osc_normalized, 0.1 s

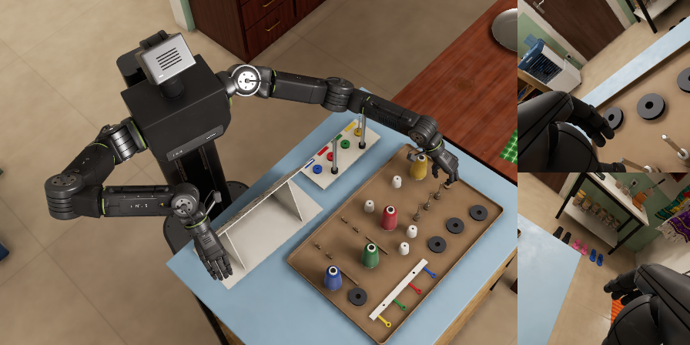R 535 -118 378, 0 0 -100, 100 0 0, 81, tips 13 -10 103, 18 89 104, 3 90 105, -11 90 102, -24 88 86. L 561 628 134, 0 0 -100, -91 -41 0, 25, tips 13 -20 105, 19 -58 105, 5 -58 106, -8 -34 55, -18 -33 50. Base. Camera 1193 -208 1763, -50 19 -84, 49 86 -11

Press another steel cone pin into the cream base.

[0.000, 0.000, 0.000, 0.000, 0.000, 0.000, -1.00, 0.000, 0.000, 0.000, 0.000, 0.000, 0.000, 0.000, 0.000, 0.000, 0.000, 0.000, 0.000, 0.000, 0.000, 0.000, 0.002, 0.012, -0.071, 0.000, 0.000, 0.000, 0.37, 0.000, 0.000, 0.000, 0.000, 0.000, 0.000, 0.000, 0.000, 0.000, 0.000, 0.000, 0.000, 0.000, 0.000, 0.000, 0.000, 0.000, 0.000]
